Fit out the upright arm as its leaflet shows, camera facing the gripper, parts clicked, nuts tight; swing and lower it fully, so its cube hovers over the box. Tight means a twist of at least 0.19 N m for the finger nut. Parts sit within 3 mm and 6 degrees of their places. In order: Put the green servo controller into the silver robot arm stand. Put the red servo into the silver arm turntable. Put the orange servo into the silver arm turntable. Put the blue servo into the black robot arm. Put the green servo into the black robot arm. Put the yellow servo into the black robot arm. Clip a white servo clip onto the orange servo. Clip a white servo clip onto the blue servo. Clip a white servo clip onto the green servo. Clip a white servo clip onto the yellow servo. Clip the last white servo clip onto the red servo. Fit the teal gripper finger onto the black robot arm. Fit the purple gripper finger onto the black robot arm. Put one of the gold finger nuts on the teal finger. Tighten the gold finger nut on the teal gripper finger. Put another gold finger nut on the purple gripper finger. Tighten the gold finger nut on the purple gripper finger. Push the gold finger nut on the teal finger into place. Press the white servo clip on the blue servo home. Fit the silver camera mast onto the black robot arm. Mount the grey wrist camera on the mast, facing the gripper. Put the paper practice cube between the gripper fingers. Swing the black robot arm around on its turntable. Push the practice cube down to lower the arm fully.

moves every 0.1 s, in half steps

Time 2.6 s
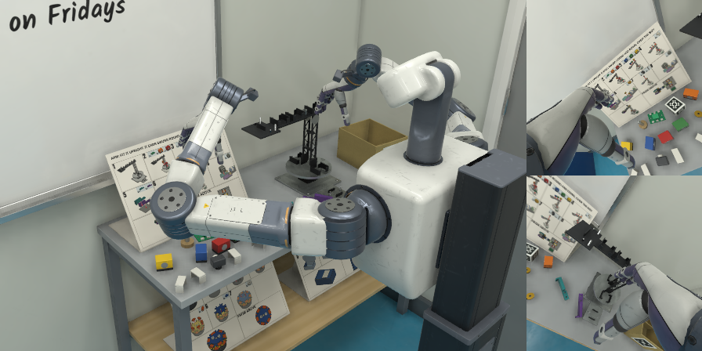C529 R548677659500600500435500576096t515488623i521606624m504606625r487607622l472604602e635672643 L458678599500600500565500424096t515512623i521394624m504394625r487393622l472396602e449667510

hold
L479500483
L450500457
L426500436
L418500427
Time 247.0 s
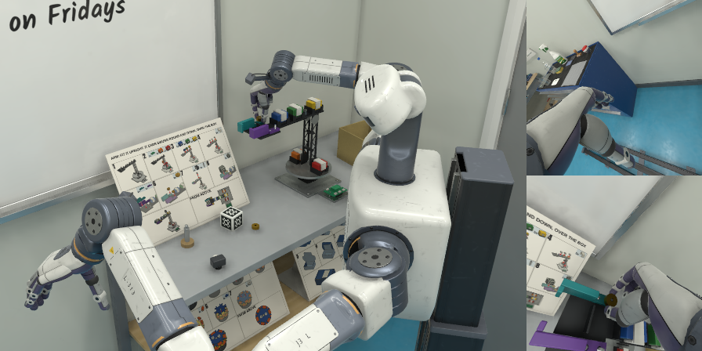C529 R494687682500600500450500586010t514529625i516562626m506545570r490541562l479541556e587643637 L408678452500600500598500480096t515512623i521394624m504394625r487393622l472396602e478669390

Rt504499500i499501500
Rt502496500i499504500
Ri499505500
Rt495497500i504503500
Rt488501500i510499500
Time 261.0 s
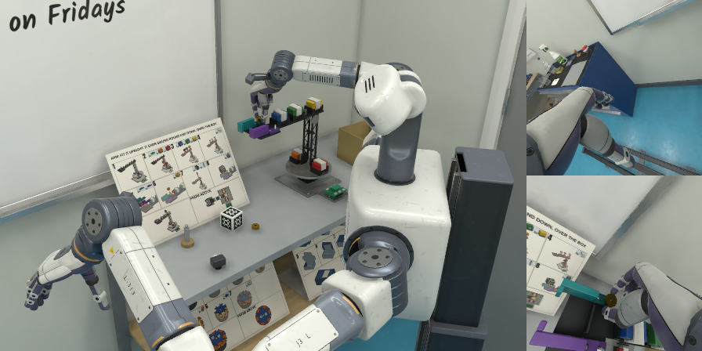C529 R494687682500600500450500586015t516526625i515567626m506545570r490541562l479541556e587643636 L408678452500600500598500480096t515512623i521394624m504394625r487393622l472396602e478669390

Rt487502500i511498500
Rt485506500i515494500
Rt489508500i511493500
Rt497509499i503491499
Rt506511499i496489498
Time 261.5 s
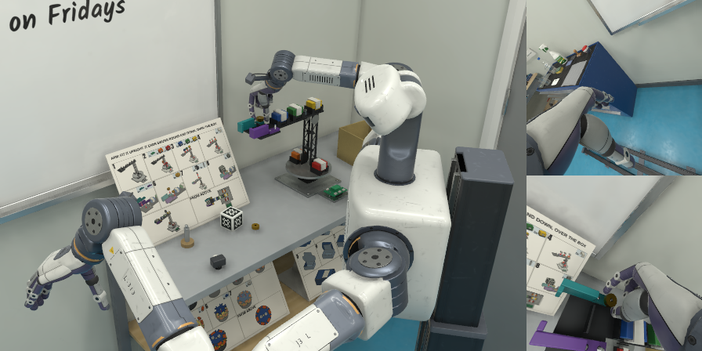C529 R494687682500600500450500586003t501534624i530558626m506545570r490541562l479541556e587643636 L408678452500600500598500480096t515512623i521394624m504394625r487393622l472396602e478669390

Rt510512498i493487496
Rt511508500i494490497
Ri495491497
Rt511507499i495491497
Rt511508498i494491496
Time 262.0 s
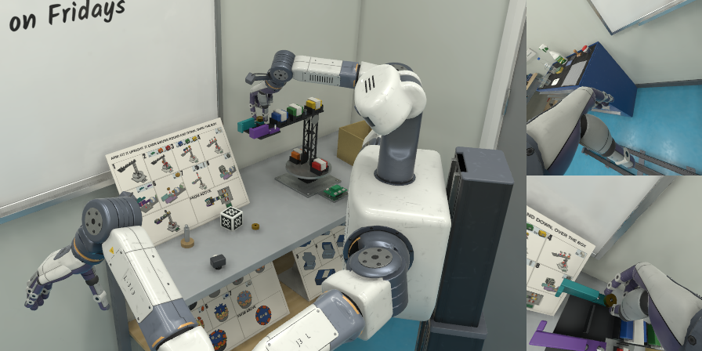C529 R494687682500600500450500586003t504533625i527558626m506545570r490541562l479541556e587643636 L408678452500600500598500480096t515512623i521394624m504394625r487393622l472396602e478669391

Rt512508497i493491496
Rt512509497
Rt512511497i494490496
Rt511512496
Rt510513496
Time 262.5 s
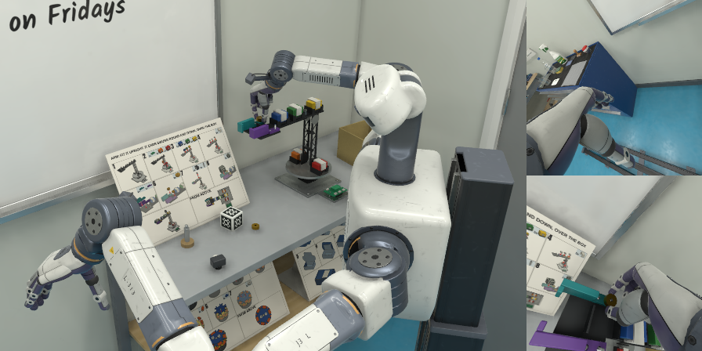C529 R494687682500600500450500586009t512529625i518562626m506545570r490541562l479541556e587643636 L408678452500600500598500480096t515512623i521394624m504394625r487393622l472396602e478669390

Rt504499499i498501499
Rt502496500i499504500
Rt500496500i499505500
Rt496497500i503503500
Rt491501500i509499500
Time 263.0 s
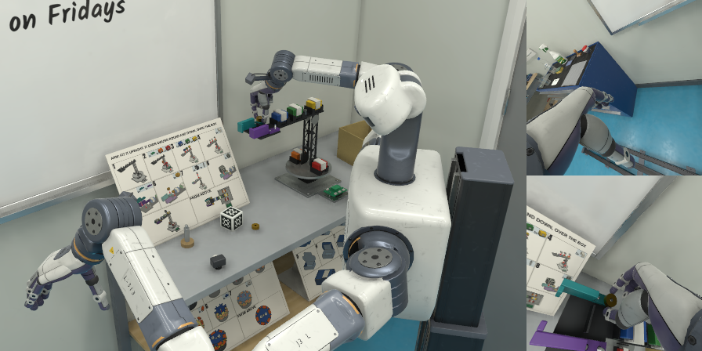C529 R494687682500600500450500586016t513525624i518567626m506545570r490541562l479541556e587643636 L408678452500600500598500480096t515512623i521394624m504394625r487393622l472396602e478669390

Rt487505500i513495500
Rt488507500i512493500
Rt494508500i505492499
Rt503510499i498490498
Rt509513499i493487497
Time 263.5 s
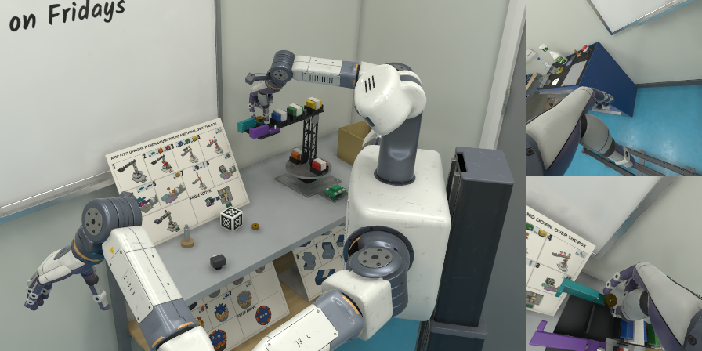C529 R494687682500600500450500586001t502535624i530557625m506545570r490541562l479541556e587643636 L408678452500600500598500480096t515512623i521394624m504394625r487393622l472396602e478669390

Rt511508499i493490497
Rt510507499
Rt510507499i495492497
hold
Rt510508499
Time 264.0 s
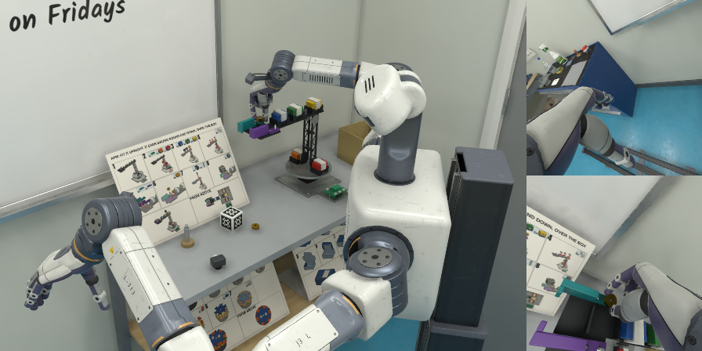C529 R494687682500600500450500586003t504533625i527558626m506545570r490541562l479541556e587643636 L408678452500600500598500480096t515512623i521394624m504394625r487393622l472396602e478669390

hold
Ri496491496
Ri495491496
Rt510509498
Rt507512497i496489496
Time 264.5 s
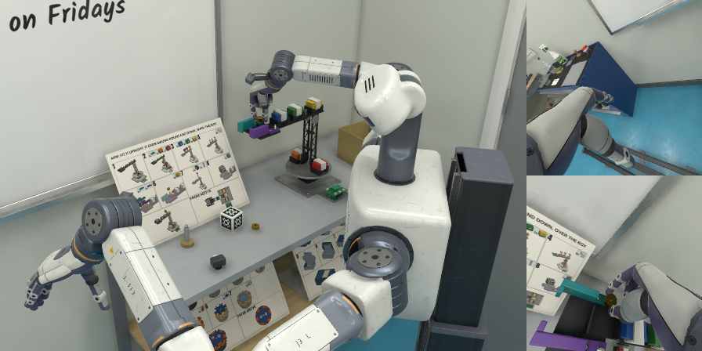C529 R494687682500600500450500586005t506532625i525559626m506545570r490541562l479541556e587643636 L408678452500600500598500480096t515512623i521394624m504394625r487393622l472396602e478669390

Rt504507498i499493497
Rt499500499i502500499
Rt497497500i503504500
Rt499496500i500505500
Rt504495500i496505500
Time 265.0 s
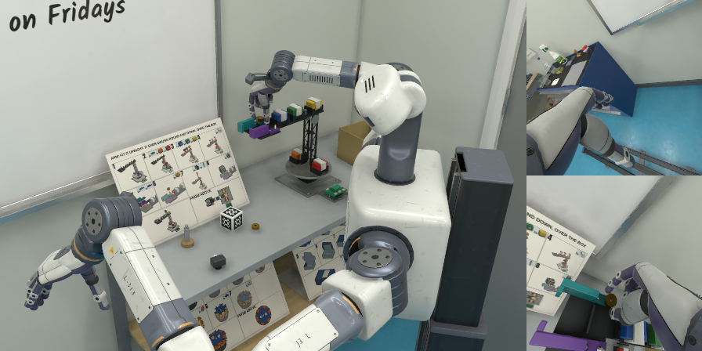C529 R494687682500600500450500586010t503529624i527563626m506545570r490541562l479541556e587643636 L408678452500600500598500480096t515512623i521394624m504394625r487393622l472396602e478669391

Rt509495500i492505500
Rt511496500i491503500
Rt499501500i501500500
Rt501500500i497501500m500499503r500500502l500499501
Rt503500500i497501500m500499504l500498503
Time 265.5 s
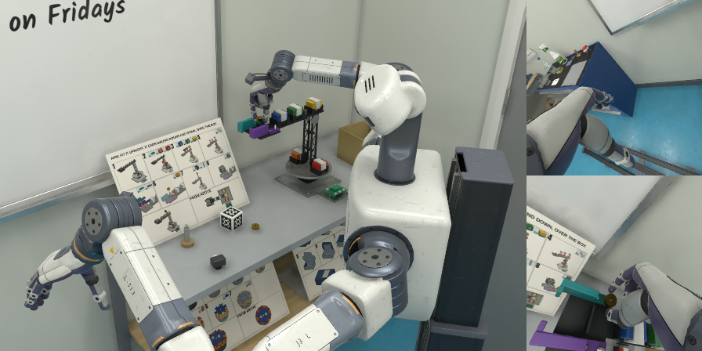C529 R494687682500600500450500586014t510526624i520567626m506544571r490541563l479540557e587643636 L408678452500600500598500480096t515512623i521394624m504394625r487393622l472396602e478669391

Rt505502500i494502500m500499504r500499503
Rt503506500i497496500l500499502
Ri499495500
Rt501500500i500493500r500500501
Rt501502499i500497499
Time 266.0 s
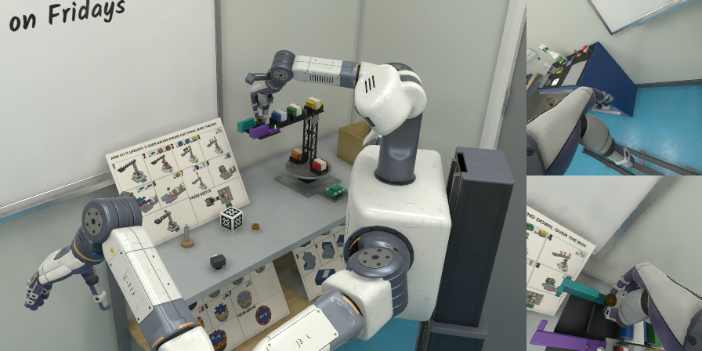C529 R494687682500600500450500586012t515527625i515565626m506543574r490540566l478539559e587643636 L408678452500600500598500480096t515512623i521394624m504394625r487393622l472396602e478669390

Rt501507498i501493498m500500499r500500499
Rt501512497i501490497m500500497r500500497l501501498
Rt501515496i502488496
Rm500500497r500500497l501501497
Rt501513497m500500497r500500497
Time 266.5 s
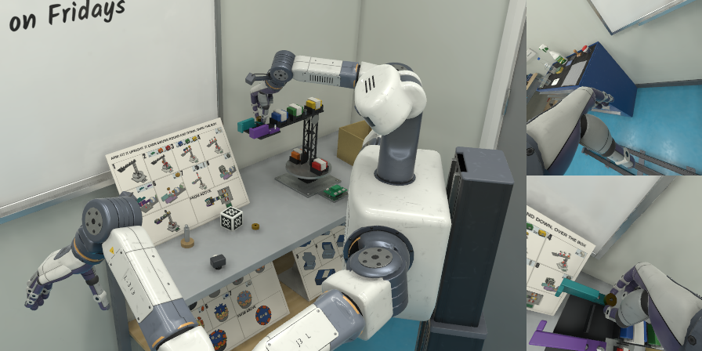C529 R494688682500600500450500586010t515529624i516563625m506544571r490540563l479540557e587643636 L408678452500600500598500480096t515512623i521394624m504394625r487393622l472396602e478669391

Rm500500497l500500498
Rt501509498i501492498m500500497r500500497l500500498
Rt500506499i500495499m500500497l500500498
Rm500500497r500501498l500501498
hold
